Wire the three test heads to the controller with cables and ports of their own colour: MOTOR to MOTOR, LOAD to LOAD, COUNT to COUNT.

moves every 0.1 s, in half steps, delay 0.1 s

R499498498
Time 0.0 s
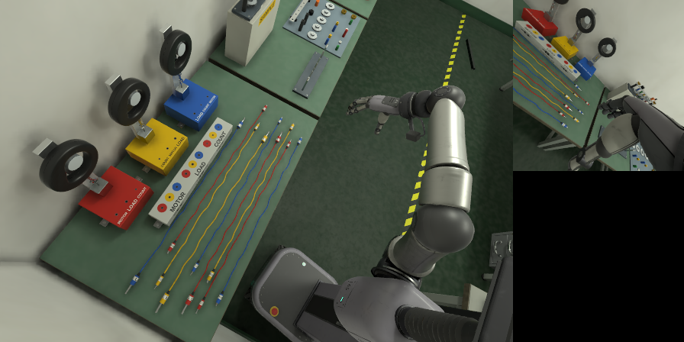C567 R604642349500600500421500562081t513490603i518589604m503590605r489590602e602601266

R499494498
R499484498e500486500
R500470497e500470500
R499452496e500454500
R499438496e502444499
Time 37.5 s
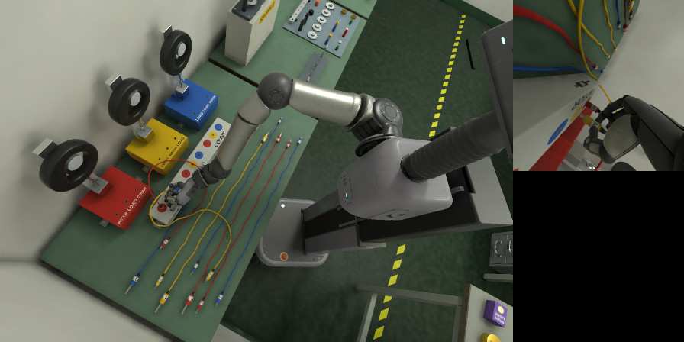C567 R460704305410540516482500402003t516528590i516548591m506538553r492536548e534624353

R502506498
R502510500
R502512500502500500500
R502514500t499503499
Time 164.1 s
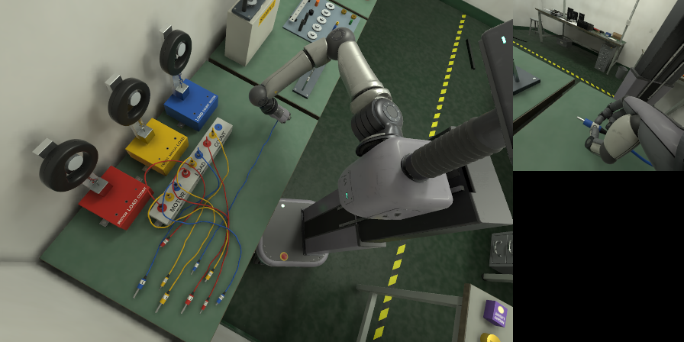C567 R562710396517589542587507451001t514528590i516546592m505537554r491535549e587630408

R438428518504466526500i501494497
R437452523511456518500t501507497i501493496m500500499r500501499
R439468522516452513500t501508497i502492496
R441478524518450511500t501508496
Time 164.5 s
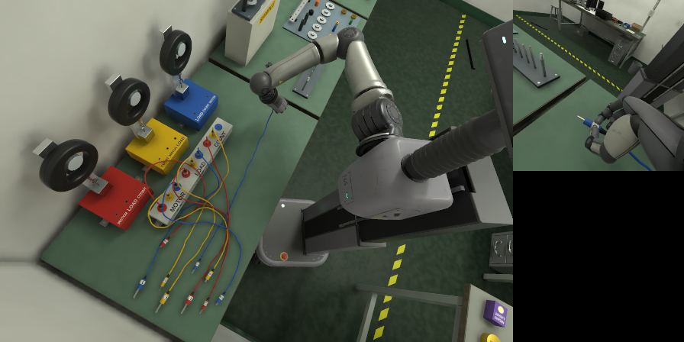C567 R552699399497589545592520467000t515529590i516546591m505538553r491536547e594630409

R443482524518450511500t501506498i501495497
R443484524518450511500t500503499i498497498
R443484524518448511500
R443486524520448509500t501504498m500500501
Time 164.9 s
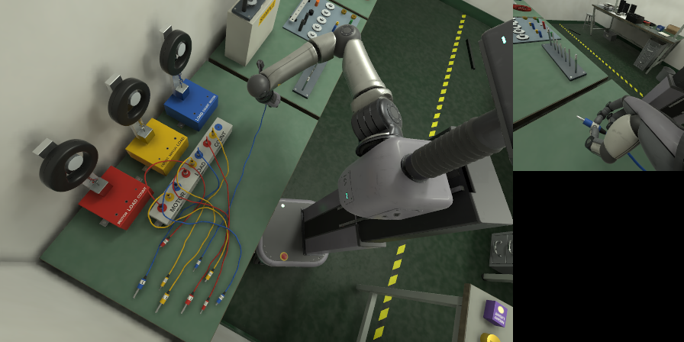C567 R543696403479584550596527494001t514529590i516546592m505537553r491536547e590628408

R445486521519448507500r500499501
R444488519521450507500
R446488517521450507500
R446488515521450505500
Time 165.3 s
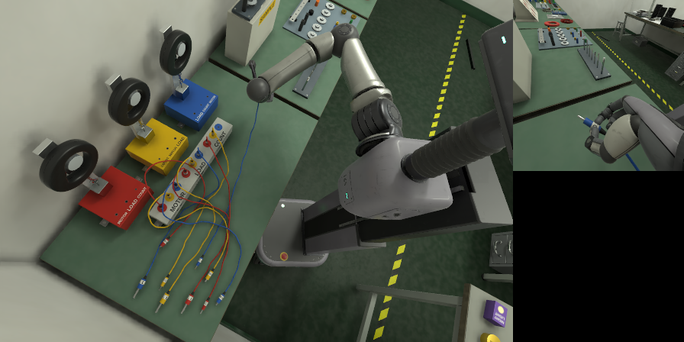C567 R533694407462578550593530523000t515529590i516546592m505537554r491535548e588627408

R448490515523450504500
R447492513523450502500
R449492510525450502500
R448494507524450500500
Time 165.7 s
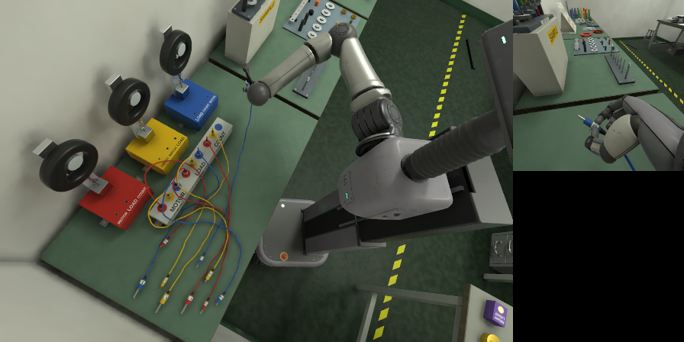C567 R525693409448571547582527550000t515529590i516546592m505537554r491535548e586626407

R450494504524452500500
R450494502526452498500e492504499
R451496500526452498500
R451496498528452497500
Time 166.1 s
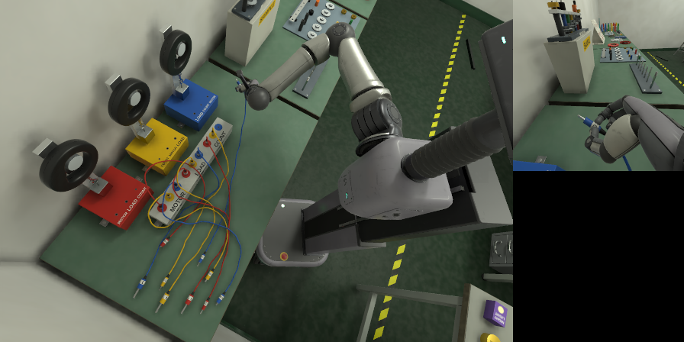C567 R516692410437566541566519573000t515529590i516546592m505537554r491535548e585626407

R453496498528454497500
R453496496530454495500
R454498493532454495500
R456498491532454495500
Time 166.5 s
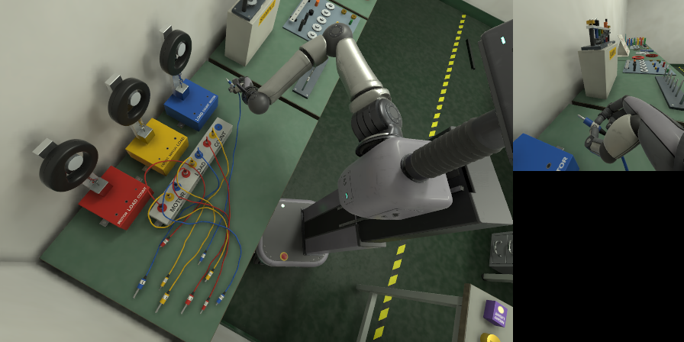C567 R509692410429562533546505588001t515529590i516546592m505537554r491535548e583626407

R460500488532456495500
R462498488534456494500
R463498486534458494500
R463496486535458492500
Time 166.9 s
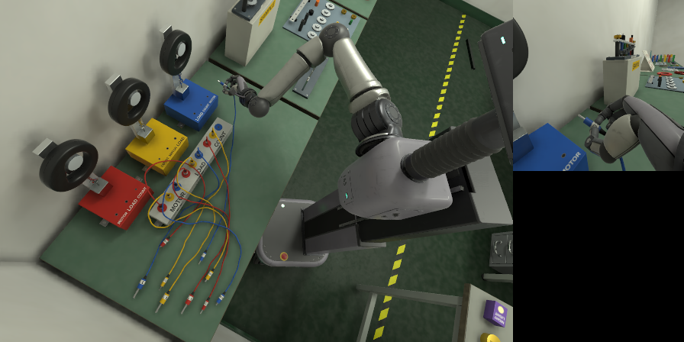C567 R502692408423559526524488596001t515529590i516546592m505537554r491535548e580626406

R465496484535458492500
R469494483536460494500
R470494481537460494500
R474492480537460494500
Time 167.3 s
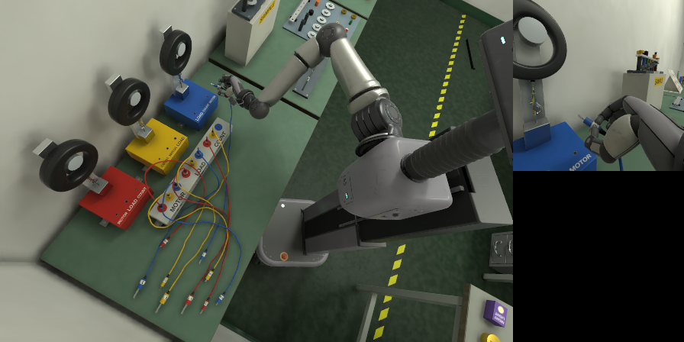C567 R496691406421557520502470595001t515529590i516546592m505537554r491535548e578626405

R476492478537460494500
R478492475538462496500
R480492475540462495500
R481492473542464495500e496500499
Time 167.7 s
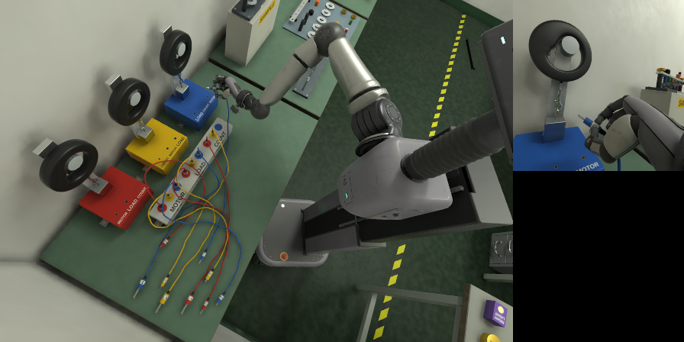C567 R492690403419556515482451585001t515529590i516546592m505537554r491535548e576625404

R481490473542464495500e493496497
R485490470542464495500e493496497
R487490470542464495500e491492495
R489490469542466495500e491492495
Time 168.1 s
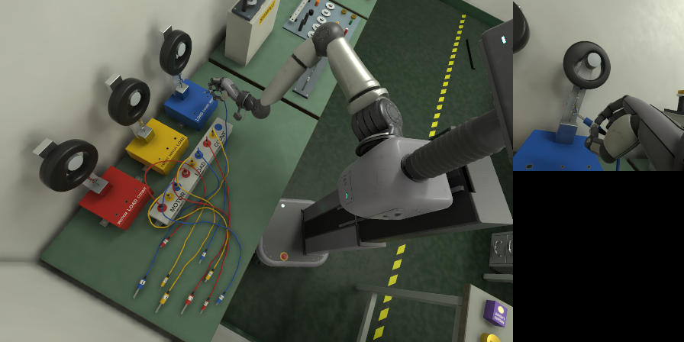C567 R489689399418556511465435568001t515529590i516546592m505537554r491535548e575624404

R491490469542466497500e498490498
R493488469542466497500e495490497
R495490470544466497500
R495490470544468497500
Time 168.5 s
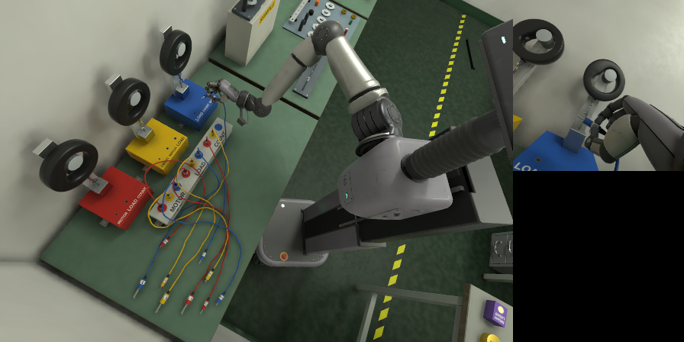C567 R488688394417555509453423544001t515529590i516546592m505537554r491535548e574623403

R497490472544468497500
R499490472544468495500t499503499i501496498
R502490473544468495500
R504490475544468495500
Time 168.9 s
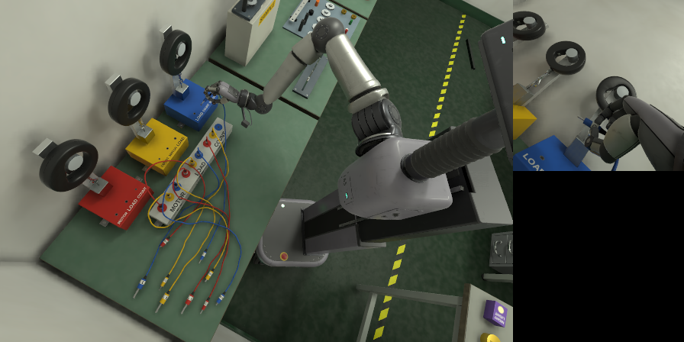C567 R487686390417555507446417516001t515529590i516546592m505537554r491535548e573620402

R506492477544468497500
R507492479544468497500
R509494480546470496500
R511494480546470494500
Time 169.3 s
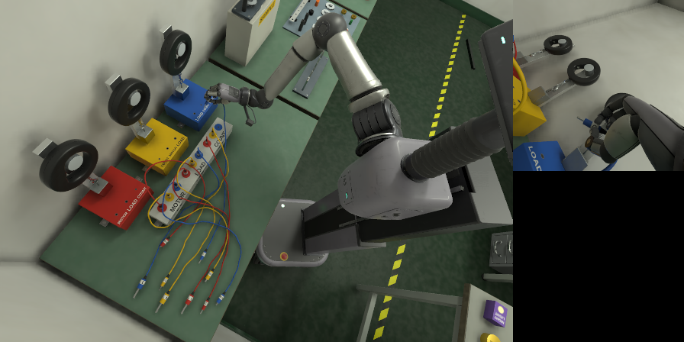C567 R488685387417555506444418487001t514529590i516546592m505538554r491535548e572616401

R513494482544472495500e496470490
R510496486532478497500
hold
R503498495
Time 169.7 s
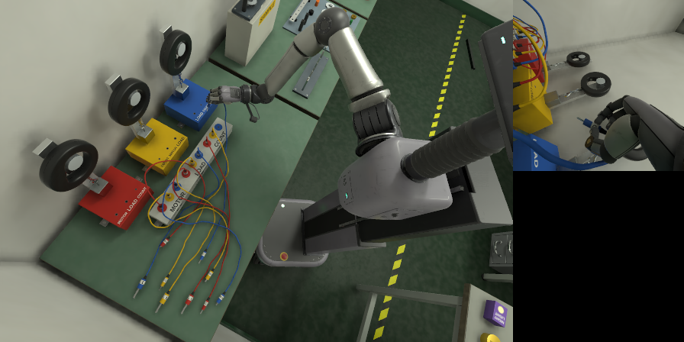C567 R490685384417556507446425463001t514529590i516546592m505538554r491535548e571612400

hold
hold
R507498493514492498500
R513496490528482497500
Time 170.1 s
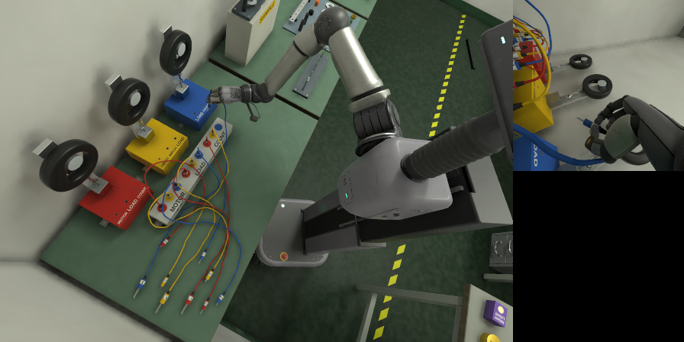C567 R490685384417556507447425460001t514529590i516546592m505538554r491535548e571611399

R516496487540476495500
R520496487544472497500t501504498i501495498
R522496486546472496500
R524496488546472496500
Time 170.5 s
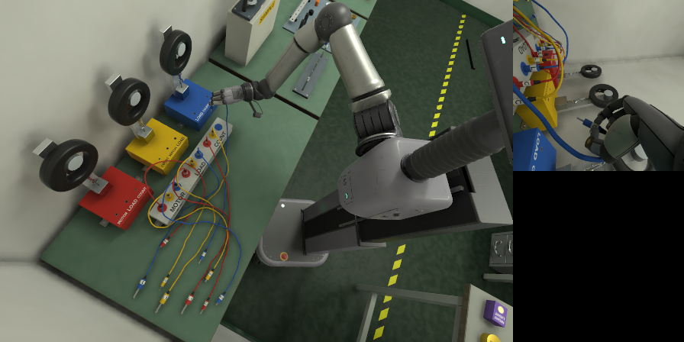C567 R492684382417556507451436440001t515529590i516546592m505538554r491535548e569607397

R527498490548472496500
R527498490548472496500
R527498490548472496500
R527498490546472496500
